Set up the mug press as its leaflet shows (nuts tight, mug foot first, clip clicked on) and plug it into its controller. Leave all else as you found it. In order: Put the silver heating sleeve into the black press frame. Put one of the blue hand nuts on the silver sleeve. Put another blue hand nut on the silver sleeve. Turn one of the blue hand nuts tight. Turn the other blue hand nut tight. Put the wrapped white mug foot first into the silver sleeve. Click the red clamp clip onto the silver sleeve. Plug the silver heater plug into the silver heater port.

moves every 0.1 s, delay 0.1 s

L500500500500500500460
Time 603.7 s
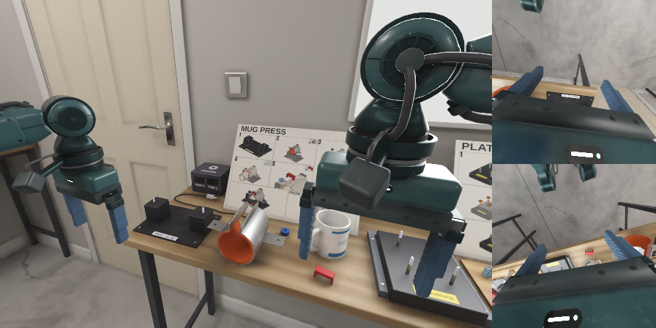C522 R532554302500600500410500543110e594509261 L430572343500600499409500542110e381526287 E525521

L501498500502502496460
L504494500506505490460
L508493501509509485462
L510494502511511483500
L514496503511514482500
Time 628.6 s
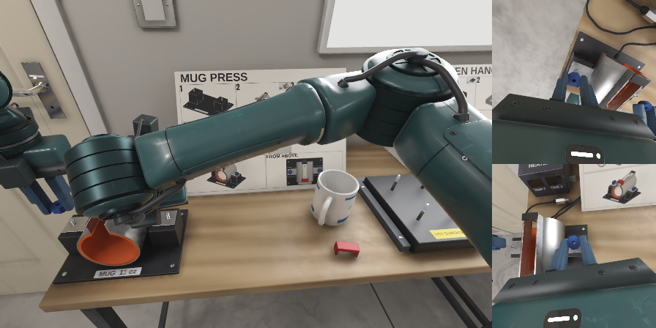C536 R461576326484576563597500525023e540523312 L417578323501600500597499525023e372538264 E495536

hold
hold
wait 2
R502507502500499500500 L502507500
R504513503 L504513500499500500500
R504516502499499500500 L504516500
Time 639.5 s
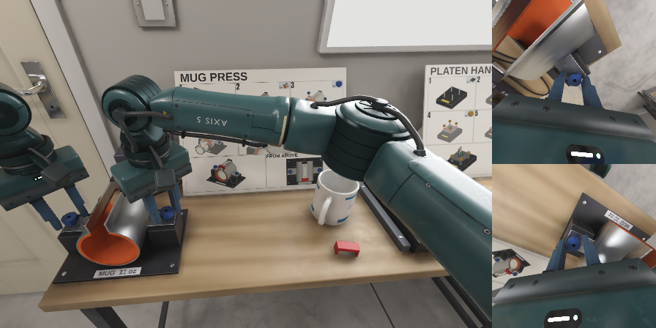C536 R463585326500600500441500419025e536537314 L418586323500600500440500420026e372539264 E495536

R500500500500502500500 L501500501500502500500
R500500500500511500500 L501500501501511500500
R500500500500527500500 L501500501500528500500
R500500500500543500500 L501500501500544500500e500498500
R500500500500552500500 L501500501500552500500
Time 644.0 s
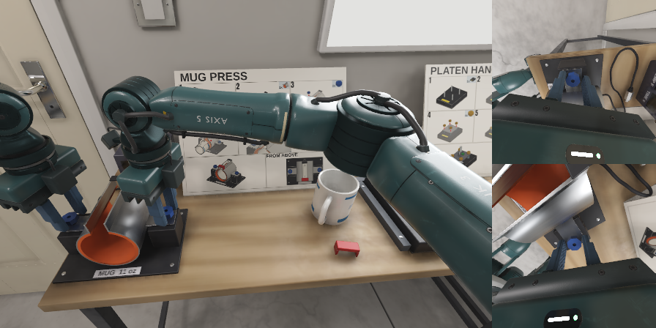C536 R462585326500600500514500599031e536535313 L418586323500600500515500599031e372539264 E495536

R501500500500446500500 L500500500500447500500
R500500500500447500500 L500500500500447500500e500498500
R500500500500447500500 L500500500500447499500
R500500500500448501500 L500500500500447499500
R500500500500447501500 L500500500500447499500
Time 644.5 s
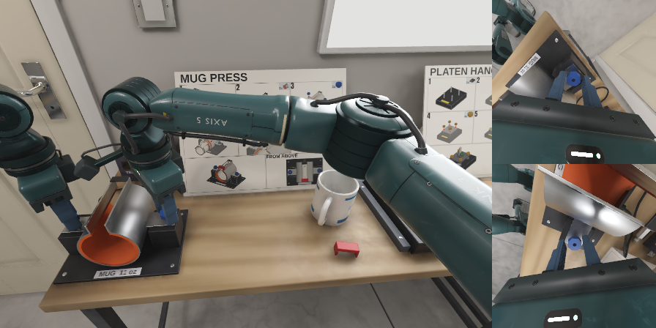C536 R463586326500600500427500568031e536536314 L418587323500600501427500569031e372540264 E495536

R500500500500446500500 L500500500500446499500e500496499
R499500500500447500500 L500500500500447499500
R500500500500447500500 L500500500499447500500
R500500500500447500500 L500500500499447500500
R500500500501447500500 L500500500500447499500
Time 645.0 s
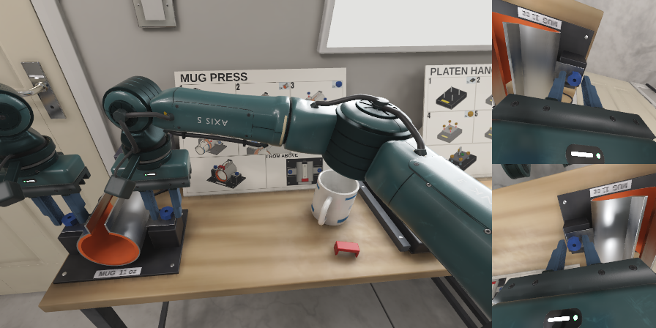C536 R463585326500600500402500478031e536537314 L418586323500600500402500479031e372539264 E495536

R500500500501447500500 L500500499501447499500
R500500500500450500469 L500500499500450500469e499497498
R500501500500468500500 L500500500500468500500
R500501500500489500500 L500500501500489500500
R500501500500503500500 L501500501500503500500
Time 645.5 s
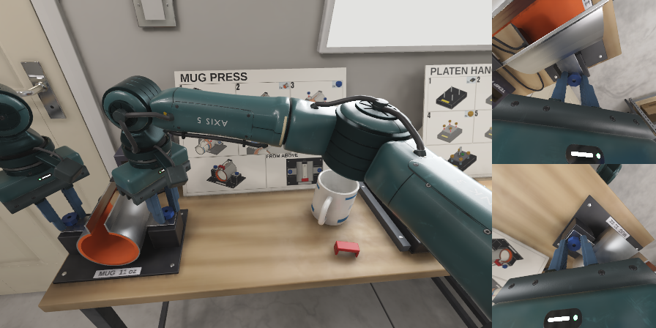C536 R463585326500600500444500417025e536537314 L418586323500600500444500417023e372538264 E495536

R500501500500511500500 L501500501500511500500
R500501500500527500500 L501500501500528500500
R500501500500543500500 L501500501500544500500
R500501500499552500500 L501500501500553500500
R500501500499554500500 L501500501500555500500
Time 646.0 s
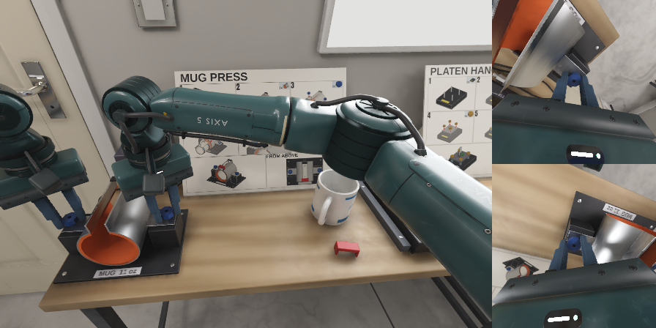C536 R463585326500600500409500459025e536537314 L418586323500600500409500459023e372539264 E495536

R500501500500553500500 L500500501500555500500e500499500
R500501500500553500500 L500500501500554500500
R500501500499553500500 L500500501500553501500
R501501500499553500500e501502500 L500500501500553501500
R501501500499553500500 L500500501501554501500e501499501
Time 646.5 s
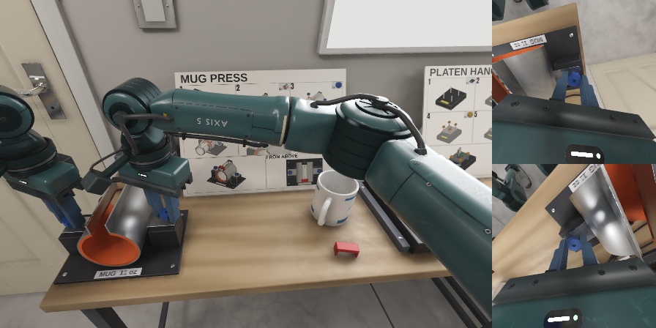C536 R462585326500600500414499552025e536536314 L419586323500600500415500552023e372540265 E495536

R501501500499554500500 L500500501501554501500
R501501500499553499500e500501500 L499500501501553501500
R501501500499553499500 L499500501501553501500
R502501500499553499500 L499500501501553501500
R502501499499553499500 L499500502501553501500e500500500
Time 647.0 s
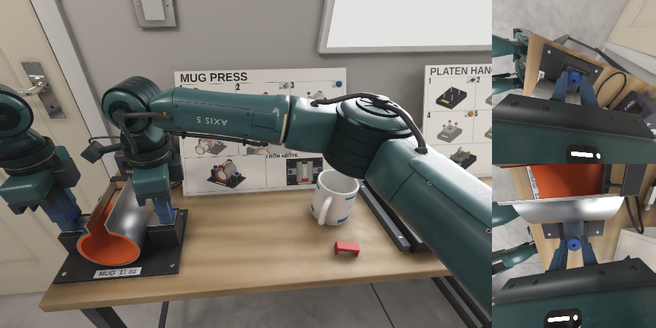C536 R462585326499600501485499599025e536536314 L419586322500600499485501599023e372540264 E495536

R502501499499554499500 L499500502501553501500
R502501499499553500500 L499500502501553500500
R501501499499553500500 L499500502501553501500e500500500
R501501498498553500500 L499500502501553501500
R501501498498554500500 L499500502501553500500
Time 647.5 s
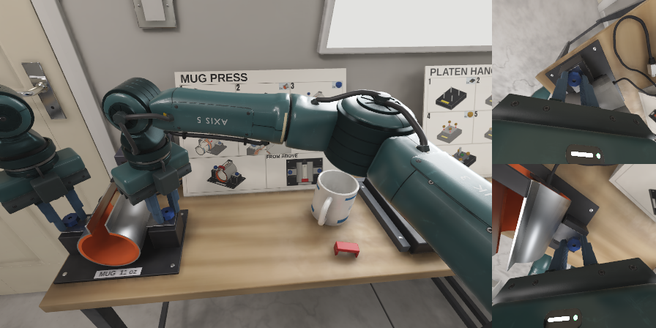C536 R462586327500600501572499569025e536535314 L419587322500600499573500569023e372541265 E495536

R501501498498554500500 L500500502501553500500e500498499
R501501498498552500500 L500500503501553500500
R501501498498553500500 L500500503501554500500
R500501498499553500500 L500500503501554500500
R500501498499549500500 L500500503501549500500
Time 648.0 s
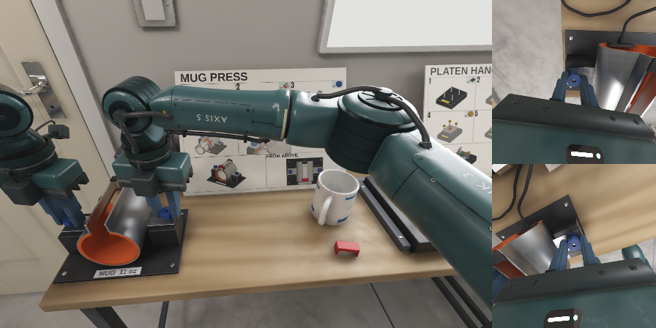C536 R463585327500600501595500470025e536533313 L418586322500600499595500469023e372540264 E495536

R500501498499532500500 L500500503501531500500
L501500502501512500500
L501500502501502500500
hold
R500501498499499500510 L501500503501499500510
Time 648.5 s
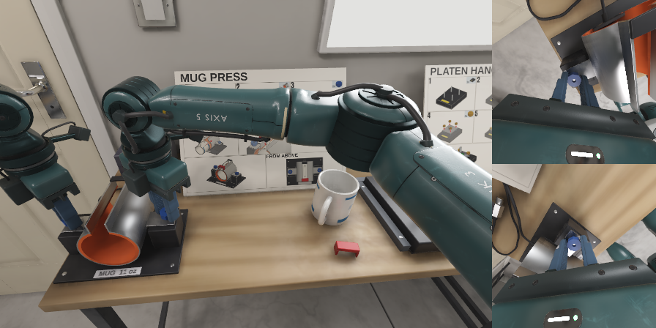C536 R463585327500600501583500444025e536533313 L418587322500600499583500444023e372541265 E495536

R500501498499495500506 L501500503501495500508
R500501499499488501500 L501500502501488500500
R500500500500472501500 L500500500501472500500e499498498
R500499500500457500500e500504500 L499500500500457499500
R500499500500448500500 L499500500500448499500e499497498
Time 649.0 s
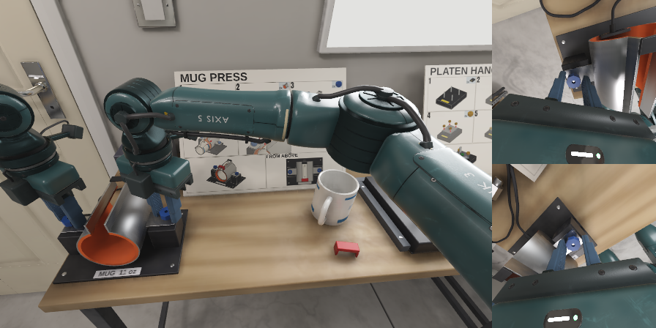C536 R463586326500600500598500478031e536534313 L418586323500600500598500478031e372541264 E495536

R499500500500447500500 L500501500500447500500
R500500500501447500500 L501500500500447500500
R500501500500446500500 L500501500500447499500
R500500501500446501500 L499500500500446499500
R500500500500447501500e501502500 L500500500500446500500e500497500
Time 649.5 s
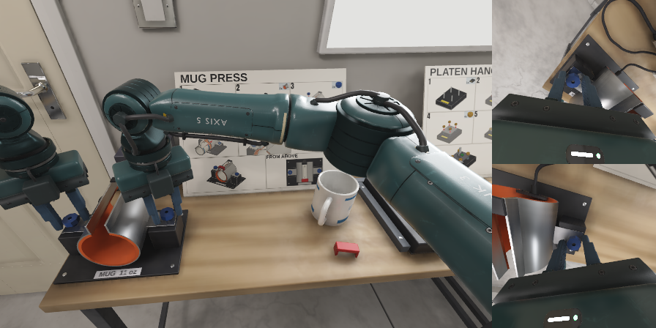C536 R463586326500600500573500569031e536535314 L418587323501600500573499568031e372541264 E495536

R500500500501448500500 L501500500500447500500
R500500500501447500500 L500499500500448500500
R500499500500446500500 L500500499500447499500
R501500500500447500500 L500500500500447499500
R500500500500447500500 L500500500500447499500e500498500
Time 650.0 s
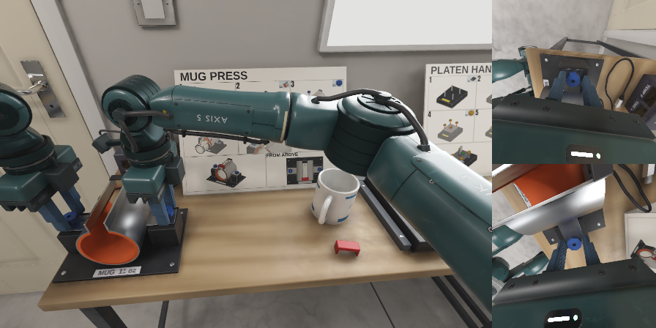C536 R463585326500600500495500600031e536535313 L418586323500600501496499600031e372539264 E495536

R500501500500447500500 L500500500499447500500
R500501500500447500500 L500501500499447500500
R500501500500446500500 L500501500500446499500
R500499500500447501500 L500500500501446499500e499496497
R500499500500447501500 L500499500500447500500
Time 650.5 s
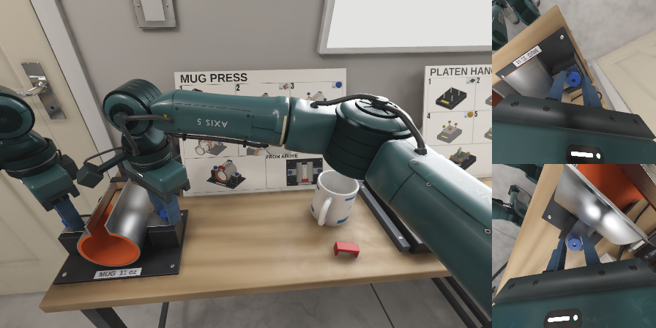C536 R463586326500600500415500552031e536536314 L418587323500600500415500553031e372541264 E495536

R500500500500447500500 L500499500500448500500
R499500500500447500500 L500500500500447499500
R499500500500447500500 L500501499500447499500
R500500500501447500500 L500500500500447499500
R501500500501447500500 L500500500500447500500
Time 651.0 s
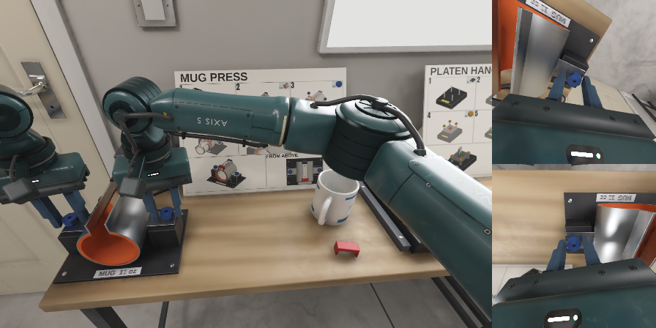C536 R462586326500600500413500451031e536537314 L418587323500600500412500452031e372539264 E495536

R501500500500451500469 L500500500500451500469e500498500
R500500500500468500500 L500500500500468499500
R500500500500489500500 L500500500500489499500
R499500500500502500500 L501500501500502500500
R499500500500511500500 L501500501500511500500
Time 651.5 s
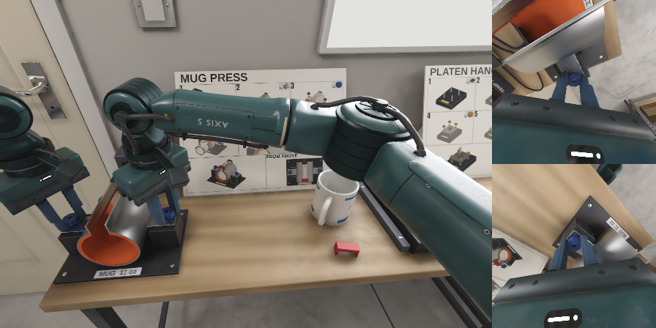C536 R463586326500600500443500418025e536537314 L418587323500600500443500418023e372539264 E495536

R499500500500528500500 L501500501500528500500
R499500500500544500500 L501500501500544500500
R500501500500552500500 L501500501500552500500e500499500
R500501500500553500500 L501500501500554500500
R500501500500553500500 L501500501500554501500
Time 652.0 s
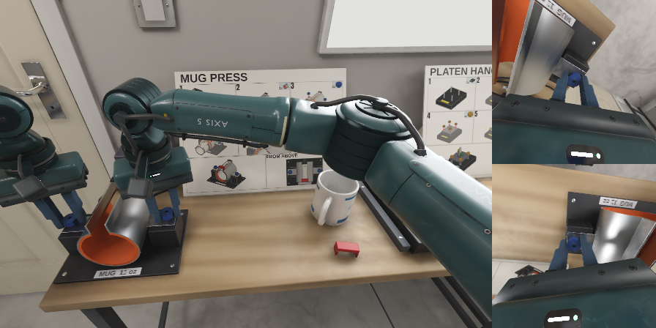C536 R463586326500600500402500478025e536537314 L418587323500600500402500478023e372539264 E495536

R500501500499553500500 L500500500500554501500
R500501500499553500500e500503500 L500500500500554501500e500500501
R501501500500553500500 L500500501501553501500
R501501500500554500500 L500500501501553501500
R501501500499554500500 L499500501501554501500e501499501
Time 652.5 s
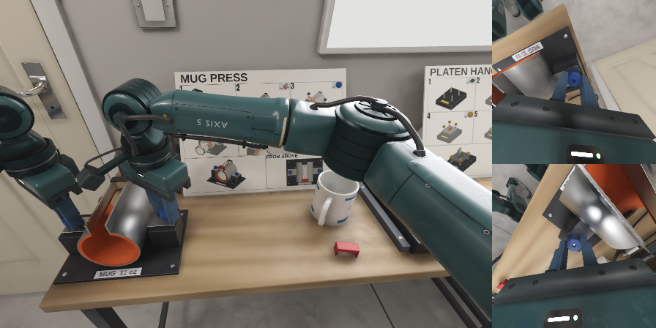C536 R462586326500600500426499568025e536537314 L419587323501600500427501568023e372540264 E495536

R501501500499553500500 L499500501501553501500
R502501500499553500500 L499500501501552501500
R502501500499553499500 L499500501501553501500
R502501499499553499500 L499500501501554501500e499499498
R502501499499553499500 L499500502501553501500
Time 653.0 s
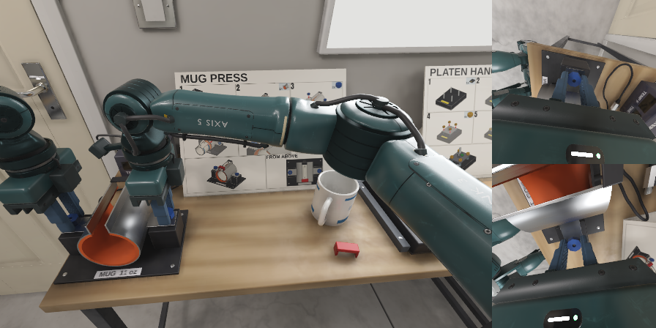C536 R462586326499600501504499600025e536536314 L419587322501600499505501600023e372541264 E495536

R502501499499554499500 L499500502501553501500
R502501499498553499500 L499500502501553501500
R502501498498553500500 L499500502501553500500
R501501498498553500500 L499500502501553500500e500497499
R501501498498553500500 L499500503502553500500
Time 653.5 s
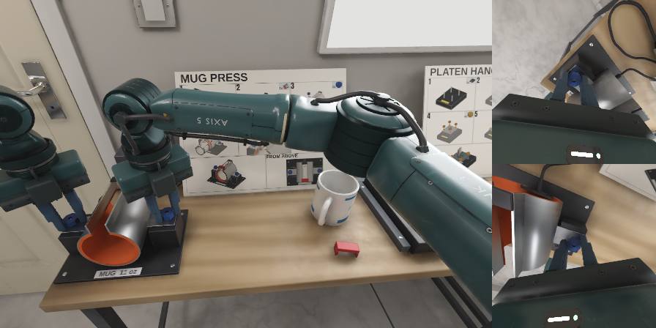C536 R462586327500600501585500553025e536535314 L419587322500600499585500553023e372541265 E495536

R501501498498553500500 L500500503502554500500
R501501498499553500500 L500500503501553500500
R501501498499554500500 L500500503501553500500
R500501498499550500500 L500500503501550500500
R500501498499531500500 L500500503501532500500
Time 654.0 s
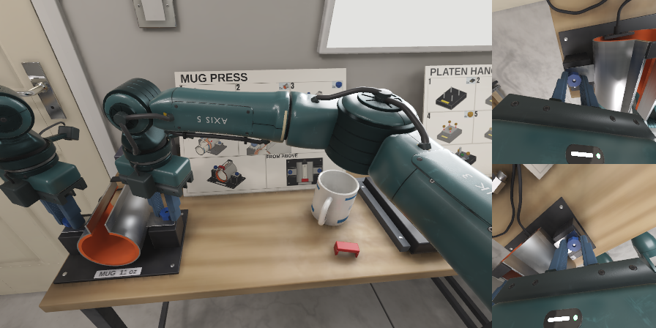C536 R463586327500600501592500461025e536534314 L418587322500600499592500461023e372541265 E495536

R500501498499512500500
hold
hold
R500501498499495500510 L501500503501495500510
R500501498499488500506 L501500503501488500508e500497500
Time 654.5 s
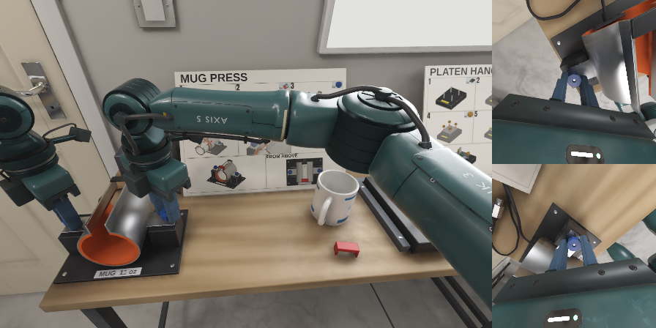C536 R463586327500600501583500444025e536534313 L418587322500600499583500444023e372541265 E495536

R500501498499471501500e501505501 L501500502501472499500
R500500500500456501500 L500500500501456499500
R500500500500448500500 L500501500500448500500e499499498
R499499500500447500500 L500500500500447500500
R500500500500447500500 L500500500500447500500
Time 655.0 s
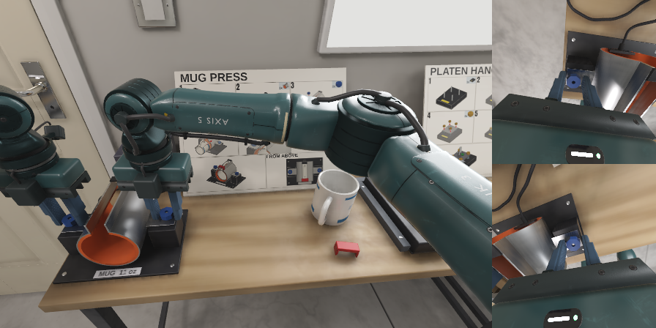C536 R463586326500600500600500507031e537535314 L418587323500600500600500507031e372541264 E495536

R500500500500447500500 L500500500500447499500
R500500500500447500500 L500500500500447499500e500497499
R500500500500447501500 L500500500500447500500
R500500500501446501500 L500500500500446500500
R500500501501447500500 L500500500500447500500
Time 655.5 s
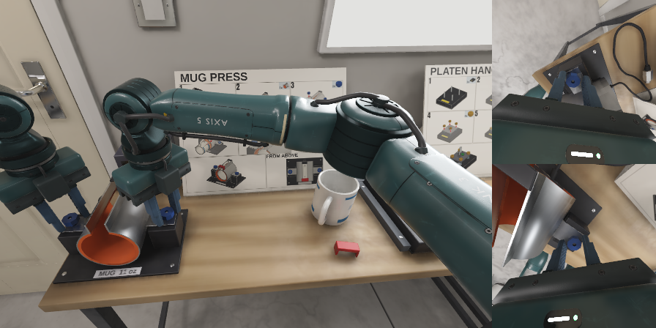C536 R463586326500600500551500586031e536536314 L419587323500600500551500586031e372540264 E495536

R500500500500447500500 L499500500500447499500
R500500500500447500500 L500500500500447499500
R500500500500447500500 L500500500500447499500e500496499
R500500500500447500500 L500500500500447500500
R500500500500447501500 L500500500500447500500
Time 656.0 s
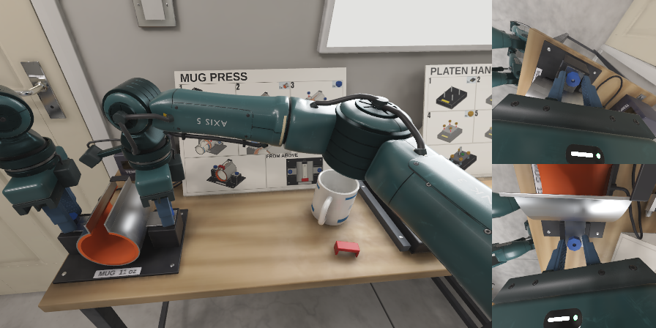C536 R463586326500600500449500586031e536537314 L418587323500600501450499586031e372539264 E495536

R500500500500447501500 L500500500500447499500
R500500500500447500500 L500500500500447499500
R500500500501447500500 L500500499500447499500
R500500500500447500500 L500500500500447499500e501497501
R500500500500447500500 L500500500499446500500
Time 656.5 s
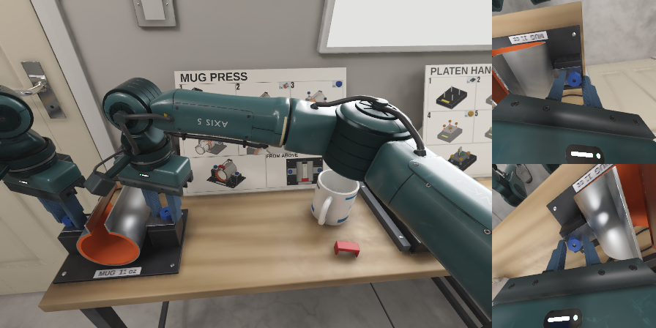C536 R463586326500600500400500508031e536537314 L418587323500600500400500508031e372540264 E495536

R500500500500447500500 L500500500500447500500
R500501500500447500500 L500500500500447499500
R500500500500447500500 L500500500500447499500
R500500500500450501469 L500500500500450499469e500496499
R500500500500468501500 L500500500500469500500
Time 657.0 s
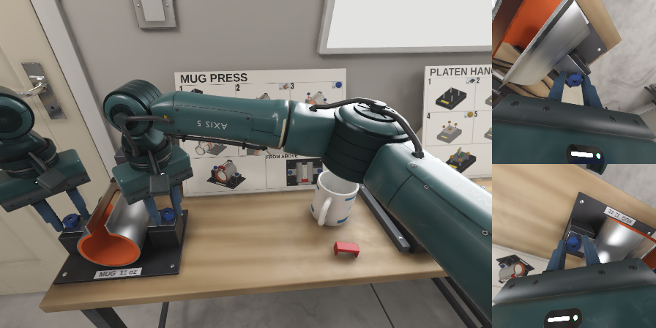C536 R462587326500600500429500429029e536538314 L418587323500600500429500429030e372540264 E495536

hold
R500500500500502500500 L501499501500502500500
R500500500500511500500 L501499501501511500500
R500500500500527500500 L501500501500528500500
R500500500500543499500 L501500501500544500500
